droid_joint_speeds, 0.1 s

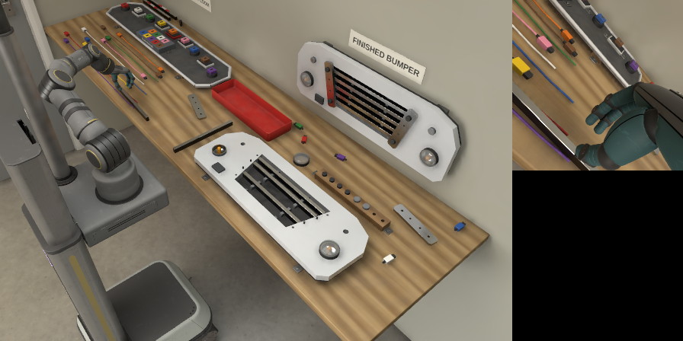R joints -104 62 -59 71 18 51 62, 325 492 100, 0 -1 -100, 100 1 0, 23, tips 13 22 105, 20 57 105, 5 57 105. Torso joints 572. Base. Camera -224 -1059 1162, 44 56 -70, 78 -62 0

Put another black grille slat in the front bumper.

[0.03, 0.04, 0.02, -0.16, -0.02, 0.10, 0.06, 0.71, 0.000, 0.000, 0.000, 0.000, 0.000, 0.000, 0.000, 0.000, 0.000, 0.000, 0.000, 0.000, 0.00]
